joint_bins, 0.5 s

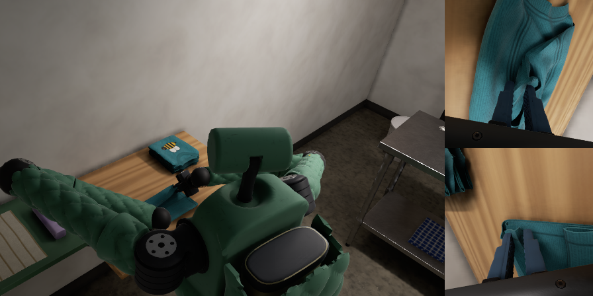R joints 49 59 -77 127 23 -66 -22, 669 -218 848, 64 11 -76, -75 -13 -64, 14. L joints 91 24 -129 135 -150 91 45, 544 59 854, 63 12 -76, 75 13 65, 15. Torso joints 723. Camera -486 617 2153, 59 -55 -59, -60 -79 13

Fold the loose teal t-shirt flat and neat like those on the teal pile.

128 132 128 135 135 123 127 33 127 128 131 134 134 130 129 34 128
